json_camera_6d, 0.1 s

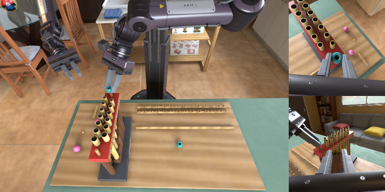R -264 -80 581, 62 68 -40, -79 50 -37, 20. L -125 -31 562, -34 88 33, -76 -47 46, 23. Base. Camera 662, -5 -65 -76
{"right": {"position": [-0.264, -0.080, 0.581], "rotation": [0.053, -0.543, -0.838, -0.786, 0.495, -0.370], "gripper": 0.020}, "left": {"position": [-0.125, -0.031, 0.562], "rotation": [-0.558, 0.093, -0.825, -0.755, -0.469, 0.458], "gripper": 0.023}, "base": [0.000, 0.000, 0.000]}

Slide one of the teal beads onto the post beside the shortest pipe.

{"right": {"position": [-0.264, -0.080, 0.580], "rotation": [0.053, -0.543, -0.838, -0.786, 0.495, -0.370], "gripper": 0.020}, "left": {"position": [-0.125, -0.031, 0.562], "rotation": [-0.558, 0.093, -0.824, -0.755, -0.469, 0.458], "gripper": 0.017}, "base": [0.000, 0.000, 0.000]}
